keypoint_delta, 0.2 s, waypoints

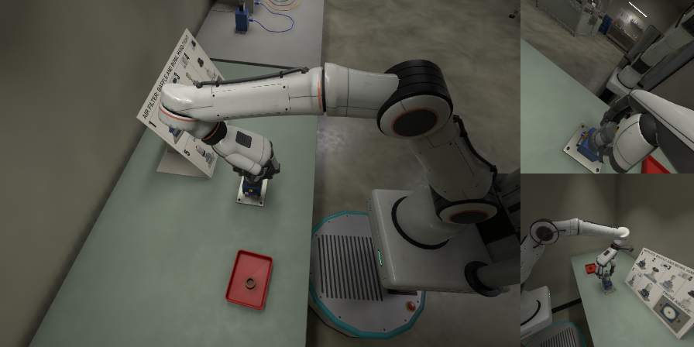R -14 612 391, 1 100 1, 99 -1 -10, 39, tips 17 36 176, 35 96 177, 10 98 178, -15 61 79, -31 59 72. Base. Camera 722, 1 85 53, 100 -1 0

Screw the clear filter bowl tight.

R500500500517500503483500489t509536488i497484496m499483494r500500500l501499501 B500500500
